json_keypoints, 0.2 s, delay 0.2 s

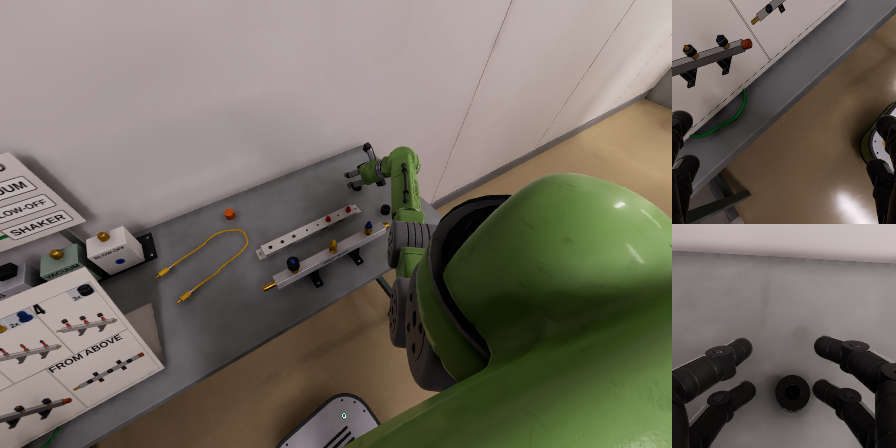R 651 -558 64, 73 4 -68, 4 -100 -1, 44, tips 18 -30 147, 18 30 147, -18 30 147, -18 -30 147. L 347 430 109, 50 -35 -79, -73 -66 -18, 126, tips 18 74 147, 18 -74 147, -18 -74 147, -18 74 147. Base. Head -37 52. Camera 93 -47 745, 49 -37 -79, -60 -80 0
{"right": {"points": [563.2, -562.6, 145.5, 649.7, -526.2, 64.1, 652.3, -590.0, 63.5], "thumb": [18.4, -30.0, 147.0], "index": [18.4, 29.9, 146.7], "middle": [-18.4, 29.9, 147.0], "ring": [-18.4, -30.4, 146.8]}, "left": {"points": [286.6, 471.6, 204.1, 293.6, 382.0, 96.1, 400.7, 477.9, 122.3], "thumb": [18.4, 74.0, 146.6], "index": [18.4, -74.1, 146.5], "middle": [-18.4, -74.1, 146.5], "ring": [-18.4, 74.1, 146.5]}, "base": [0.0, 0.0, 0.000], "head": [-0.648, 0.905]}

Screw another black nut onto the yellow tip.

{"right": {"points": [565.8, -566.6, 143.8, 653.0, -532.0, 62.5, 654.7, -595.8, 62.3], "index": [18.4, 29.7, 146.7], "middle": [-18.4, 29.8, 147.0]}, "left": {"points": [286.0, 472.0, 204.0, 293.1, 382.4, 96.1, 400.1, 478.4, 122.3]}, "base": [-0.1, -0.2, 0.000]}
